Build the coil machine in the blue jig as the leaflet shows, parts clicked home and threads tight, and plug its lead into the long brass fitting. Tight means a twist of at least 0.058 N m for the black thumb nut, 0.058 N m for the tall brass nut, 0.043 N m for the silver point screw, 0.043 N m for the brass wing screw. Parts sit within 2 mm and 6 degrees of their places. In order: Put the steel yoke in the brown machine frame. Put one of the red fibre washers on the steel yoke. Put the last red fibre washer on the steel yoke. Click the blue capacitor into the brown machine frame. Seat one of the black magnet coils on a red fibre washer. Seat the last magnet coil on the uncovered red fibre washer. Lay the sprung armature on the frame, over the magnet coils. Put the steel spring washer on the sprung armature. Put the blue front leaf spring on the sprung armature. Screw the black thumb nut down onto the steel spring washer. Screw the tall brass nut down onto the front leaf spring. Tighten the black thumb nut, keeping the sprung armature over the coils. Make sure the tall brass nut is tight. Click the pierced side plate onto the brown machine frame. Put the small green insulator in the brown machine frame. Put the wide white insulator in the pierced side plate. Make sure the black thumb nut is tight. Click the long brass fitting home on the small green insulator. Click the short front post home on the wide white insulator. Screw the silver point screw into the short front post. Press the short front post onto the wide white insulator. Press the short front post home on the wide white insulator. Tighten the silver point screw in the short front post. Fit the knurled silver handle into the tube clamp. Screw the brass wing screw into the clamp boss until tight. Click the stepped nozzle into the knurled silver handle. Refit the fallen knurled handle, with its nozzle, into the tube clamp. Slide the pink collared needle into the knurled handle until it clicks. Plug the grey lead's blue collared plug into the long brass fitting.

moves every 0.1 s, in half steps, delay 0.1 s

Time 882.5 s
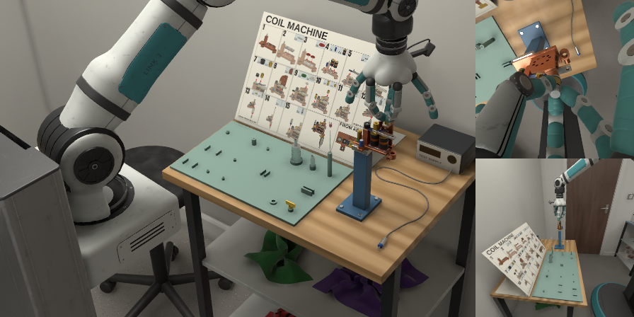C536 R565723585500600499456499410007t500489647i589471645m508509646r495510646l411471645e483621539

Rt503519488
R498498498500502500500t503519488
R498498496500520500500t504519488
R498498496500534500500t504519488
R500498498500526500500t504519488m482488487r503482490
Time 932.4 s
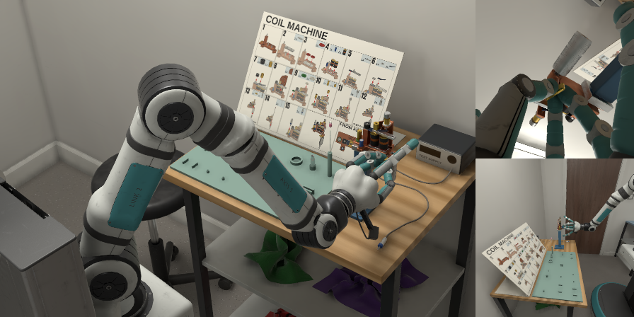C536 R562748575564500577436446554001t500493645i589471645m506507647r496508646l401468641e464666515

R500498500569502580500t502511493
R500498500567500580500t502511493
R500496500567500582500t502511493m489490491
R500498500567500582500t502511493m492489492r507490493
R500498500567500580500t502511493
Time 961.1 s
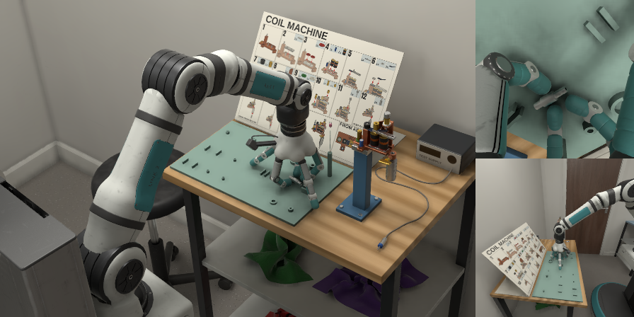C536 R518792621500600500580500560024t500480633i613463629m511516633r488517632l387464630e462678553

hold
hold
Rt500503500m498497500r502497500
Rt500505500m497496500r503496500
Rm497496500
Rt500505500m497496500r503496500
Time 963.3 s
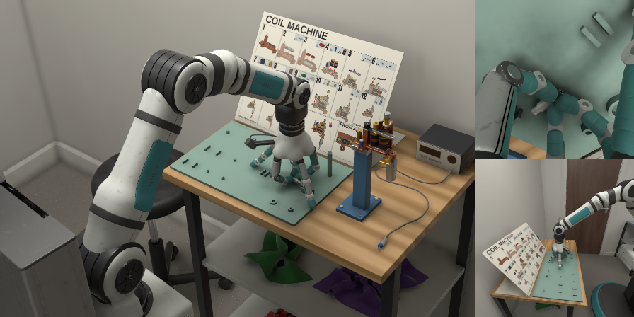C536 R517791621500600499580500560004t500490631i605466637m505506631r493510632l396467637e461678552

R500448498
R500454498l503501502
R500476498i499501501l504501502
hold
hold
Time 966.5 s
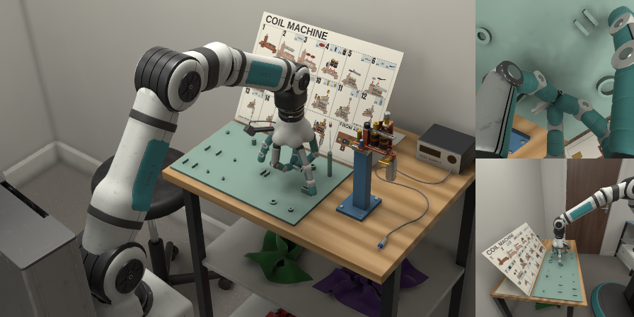C536 R517783621500600500580500560004t500490631i583473648m505506631r493510631l388464630e459675550

Ri496502501
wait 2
Ri501499499
Ri496501500
hold
Ri494502501
Ri494502501
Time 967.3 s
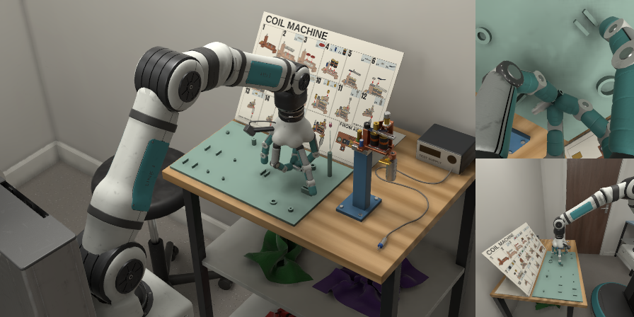C536 R517783621500600500580500560004t500490631i575476650m505506631r493510631l388464630e459675550

Ri494502501
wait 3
Ri497501500
hold
Ri497501499
Ri497501499
Ri497501499
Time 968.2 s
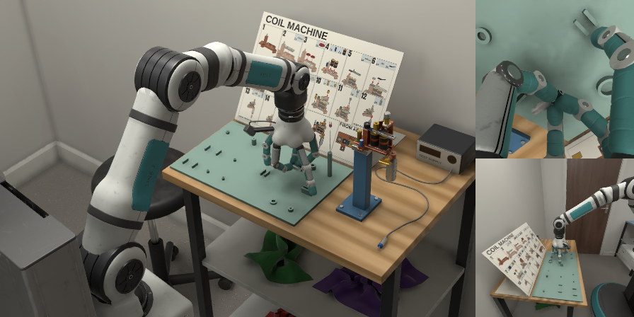C536 R517783621500600500580500560004t500490631i563479649m505506631r493510631l388464630e459675550

Ri496501499
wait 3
Ri487504500
hold
Ri487505500
Ri488504499
Ri489504499
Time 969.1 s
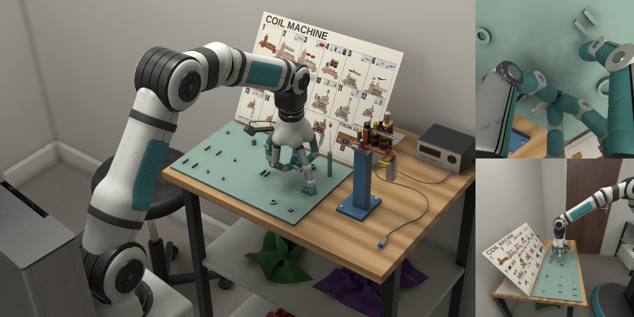C536 R517783621500600500580500560004t500490631i550484649m505506631r493510631l388464630e459675550

Ri489503499
Ri490503499
hold
hold
R500490498
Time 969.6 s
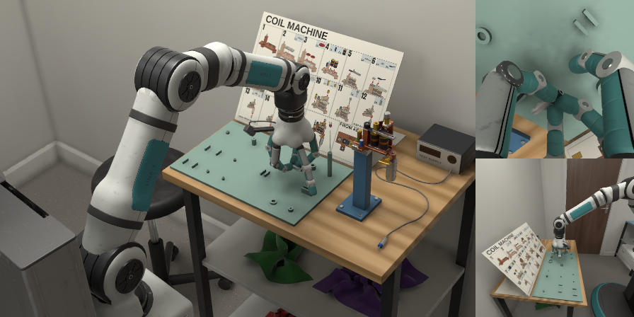C536 R517783621500600500580500560004t500490631i534489648m505506631r493510631l388464630e459675550

R500482496
R503472488504496496500
R508468475505490490500
R519472449510476475500
R531482426514462461500
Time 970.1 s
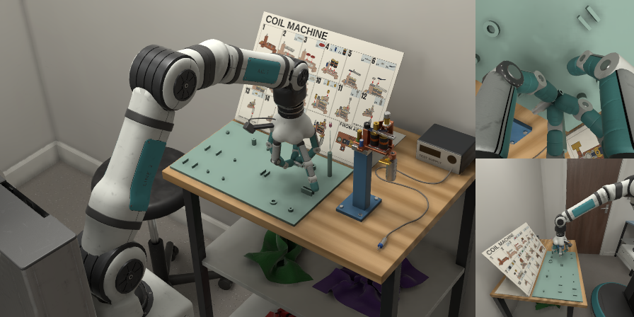C536 R519777618506600503576494565004t500490631i534489648m505506631r493510631l388464630e455670543

R537486417515452453500
R539492423513446449500
R541496427511444447500
R542496431509444445500
R544496431506444443500
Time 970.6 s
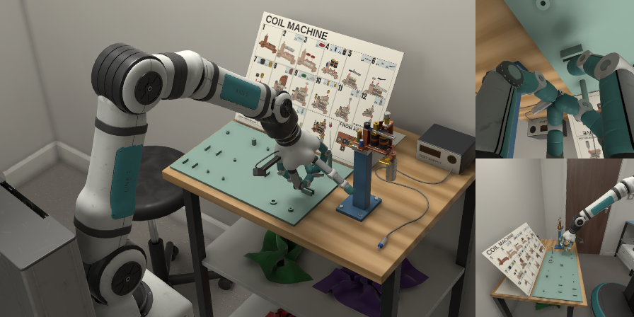C536 R530775599542587526528460587004t500490631i534489648m505506631r493510631l388464630e443660524

R544498433506444443500
R546498431504446444500
R551496427504450442500
R559496426506454439500
R566498432510456439500
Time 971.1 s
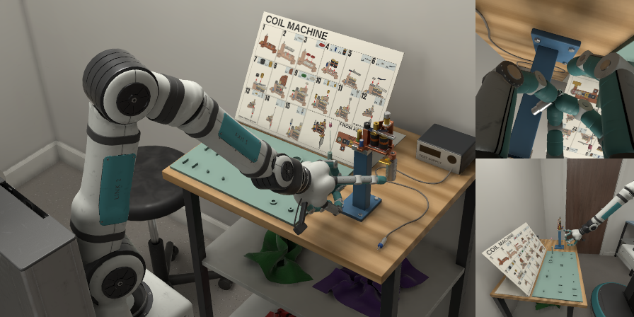C536 R541774583559561553468458585004t500490631i533489648m505506631r493510631l388464630e445659518

R577498449514460439500
R584500469516462439500
R580502499517464445500
R570504532517466451500
R551504547512476465500i494502499m496494494r506491492
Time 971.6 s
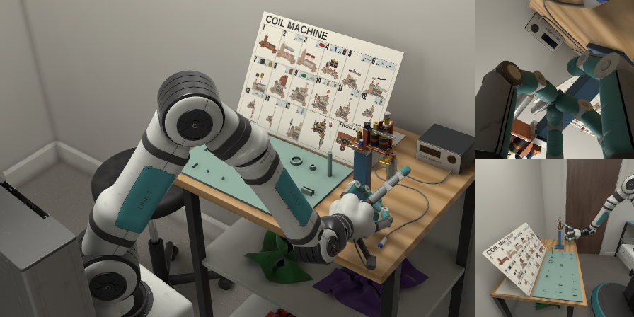C536 R562773575554518582419484557004t500490631i533489648m505506631r493509632l388464630e480676516

R533502542
R516496527
hold
hold
R500496500498500494500m497496497r505492493
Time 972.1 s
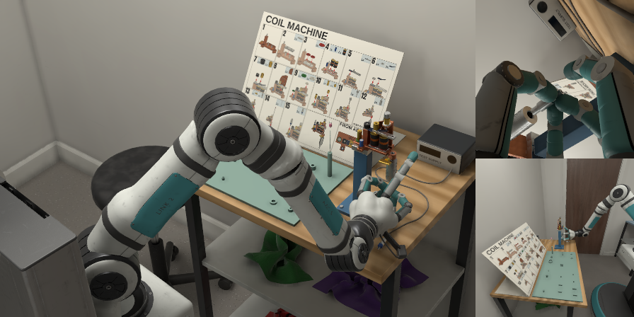C536 R569773583549509586414491550004t500490631i528491647m505507631r493510632l388464630e485681519

R500494502495500490500
R500494500
R498496498498500498500
hold
hold
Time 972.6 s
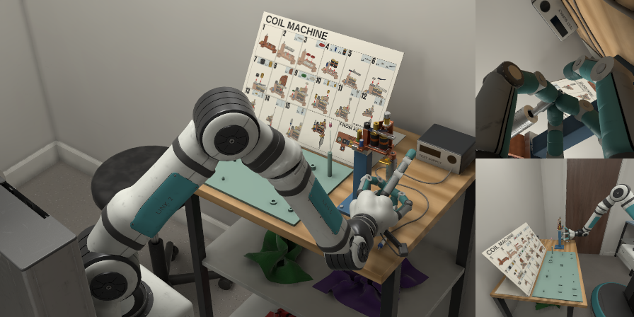C536 R569772583550509586414496550004t500491631i528491647m505507631r493510632l388464630e484680519

R500498500
hold
R498496500500500502500m498497498
R498494500499500508500
R498494500499500510500
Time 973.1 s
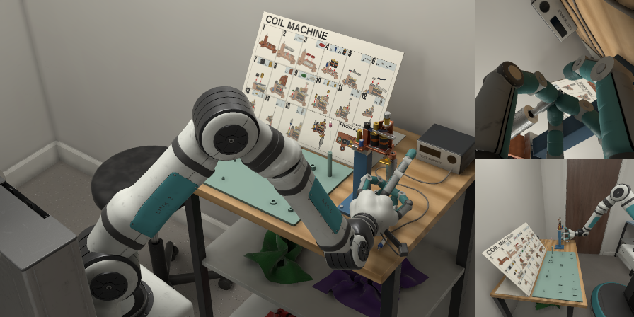C536 R569772583550511586414494550004t500491631i528491647m505508631r493510632l388464630e484679519

hold
hold
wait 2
R498498500
hold
hold
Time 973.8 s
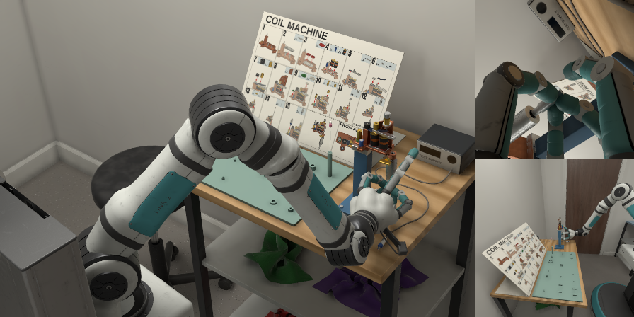C536 R569772583549512586414492550004t500491631i528491647m505508632r493511632l388464630e483679519

R498498500
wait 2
R498498496
hold
R500496496
R500494498
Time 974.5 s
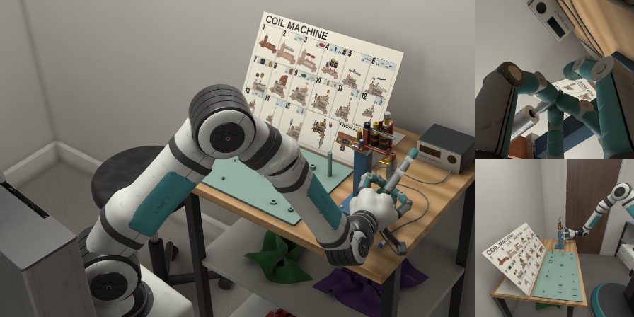C536 R569772583549512586414492550004t500491631i528491647m505508632r494511632l388464630e483679519

R500492498
R498492498
hold
hold
hold
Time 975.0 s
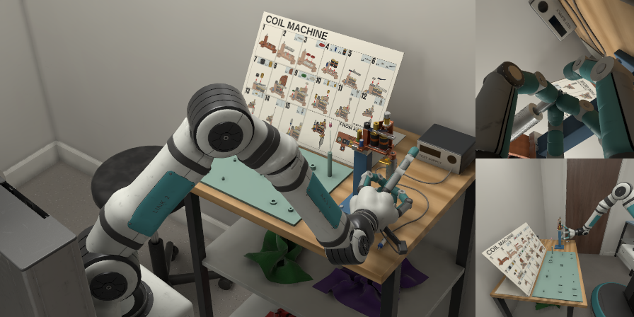C536 R569771583549512586414492550004t500491631i528491647m505508632r494511632l388464630e482678518

hold
R498494498
hold
R500492498
hold
R498494500
R498496500
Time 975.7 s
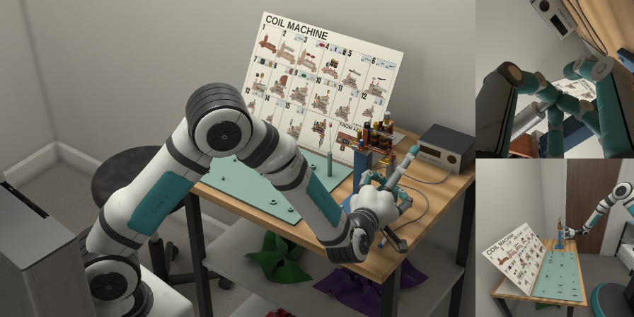C536 R569770583549512586414492550004t500491631i528491647m505508632r494511632l388464630e482678518

hold
hold
R498496498
R498494498
R498492498
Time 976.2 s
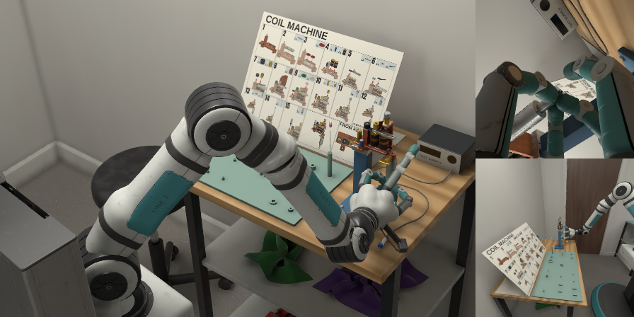C536 R569769583549512586414492550005t500491631i528491647m505508632r494511632l388464630e481677518

hold
R498492500
R498490500
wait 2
R498490498
R498488498
R498486500
